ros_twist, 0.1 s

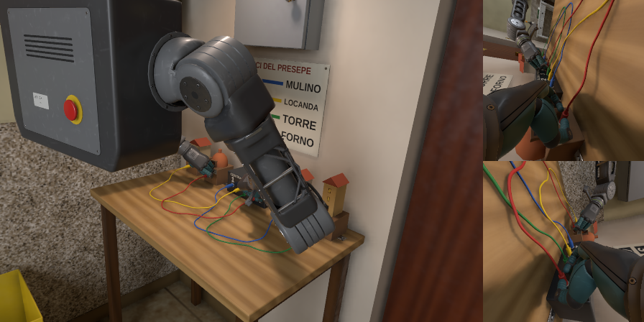R 568 -18 794, 65 -5 -76, 18 98 9, 7, tips 19 31 107, 18 62 107, 7 43 70, -10 42 61. L 620 240 794, 64 -14 -76, 22 98 1, 7, tips 18 -31 107, 18 -62 108, 7 -43 69, -10 -42 61. Base. Camera -394 -597 1308, 79 53 -32, 57 -82 6

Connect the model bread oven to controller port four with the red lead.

right_twist: {linear: {x: -0.031, y: 0.010, z: 0.048}, angular: {x: 0.00, y: 0.00, z: 0.00}}
right_gripper: {position: 0.007}
right_thumb: {thumb_x: 0.000, thumb_y: 0.000, thumb_z: 0.000}
right_index: {index_x: 0.000, index_y: 0.000, index_z: 0.000}
right_middle: {middle_x: 0.000, middle_y: 0.000, middle_z: 0.000}
right_ring: {ring_x: 0.000, ring_y: -0.003, ring_z: 0.013}
left_twist: {linear: {x: -0.037, y: 0.004, z: 0.049}, angular: {x: 0.00, y: 0.00, z: 0.00}}
left_gripper: {position: 0.007}
left_thumb: {thumb_x: 0.000, thumb_y: 0.000, thumb_z: 0.000}
left_index: {index_x: 0.000, index_y: 0.000, index_z: 0.000}
left_middle: {middle_x: 0.000, middle_y: 0.000, middle_z: 0.000}
left_ring: {ring_x: 0.000, ring_y: 0.003, ring_z: 0.014}
cmd_vel: {linear: {x: 0.000, y: 0.000}, angular: {z: 0.00}}
